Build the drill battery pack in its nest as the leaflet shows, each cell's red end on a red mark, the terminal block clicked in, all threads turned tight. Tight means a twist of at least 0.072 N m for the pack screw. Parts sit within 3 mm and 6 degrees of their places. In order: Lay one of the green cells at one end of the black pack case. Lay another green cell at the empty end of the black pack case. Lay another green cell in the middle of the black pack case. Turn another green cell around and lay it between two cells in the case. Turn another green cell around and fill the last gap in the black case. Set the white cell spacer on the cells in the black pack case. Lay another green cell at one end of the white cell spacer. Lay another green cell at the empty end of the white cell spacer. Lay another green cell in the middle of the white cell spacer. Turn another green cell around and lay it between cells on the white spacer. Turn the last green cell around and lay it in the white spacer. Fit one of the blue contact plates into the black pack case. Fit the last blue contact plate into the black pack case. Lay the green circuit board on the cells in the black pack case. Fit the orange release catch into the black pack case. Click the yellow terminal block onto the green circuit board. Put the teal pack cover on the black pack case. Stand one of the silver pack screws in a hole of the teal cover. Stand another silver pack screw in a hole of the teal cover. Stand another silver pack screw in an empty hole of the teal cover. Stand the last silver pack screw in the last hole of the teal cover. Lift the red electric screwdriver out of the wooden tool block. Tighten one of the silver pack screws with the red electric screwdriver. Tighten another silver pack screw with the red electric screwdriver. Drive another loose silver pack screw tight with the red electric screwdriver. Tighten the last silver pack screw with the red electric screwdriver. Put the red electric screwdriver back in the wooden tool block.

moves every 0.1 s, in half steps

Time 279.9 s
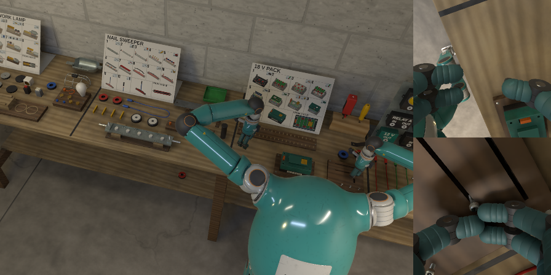C549 R700865516500600500574500568000t500493629i512505630m488504630e750796462 L564826529501600501556499583033t500526629i512476631m488476631e496766497

R493500502
R490500502
R490500502
R490500502
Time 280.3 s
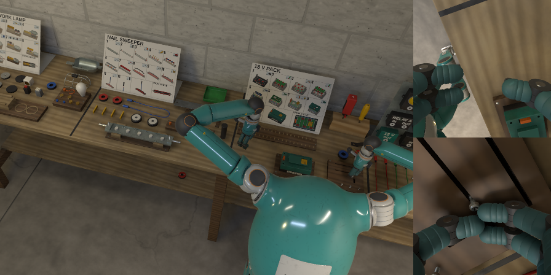C549 R698865516500600500574500567000t500493629i512505630m488504630e750796463 L564826529501600501556499583033t500526629i512476631m488476631e496766497

R490500502
R492500500
R493500502
R492500503
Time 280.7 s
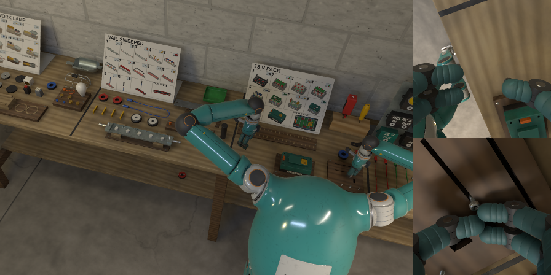C549 R696865517500600500574500568000t500493629i512505630m488504630e749797465 L564826529501600501556499583033t500526629i512476631m488476631e496766497

R490500502500502500500
R490500502
R492500503
R492500503
